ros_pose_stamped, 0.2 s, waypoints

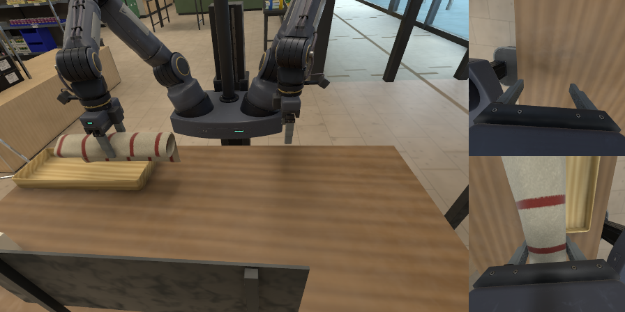R 460 -254 1015, 0 0 -100, -100 -2 0, 67. L 340 224 987, 0 0 -100, 100 2 0, 94. Base. Camera 966 153 1392, -77 -12 -63, -10 99 -7
right_pose: {position: {x: 0.4599, y: -0.2537, z: 1.0145}, orientation: {x: -0.713, y: 0.702, z: 0.001, w: 0.002}}
right_gripper: {position: 0.0675}
left_pose: {position: {x: 0.3400, y: 0.2237, z: 0.9871}, orientation: {x: 0.699, y: 0.716, z: -0.001, w: 0.001}}
left_gripper: {position: 0.0943}
base: {forward: 0.0000, left: 0.0000, turn_left: 0.000}

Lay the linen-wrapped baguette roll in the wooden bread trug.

right_pose: {position: {x: 0.4661, y: -0.3145, z: 1.0136}, orientation: {x: -0.712, y: 0.702, z: -0.001, w: 0.001}}
right_gripper: {position: 0.0652}
left_pose: {position: {x: 0.3400, y: 0.2238, z: 0.9871}, orientation: {x: 0.699, y: 0.716, z: -0.001, w: 0.001}}
base: {forward: 0.0002, left: -0.0003, turn_left: 0.000}
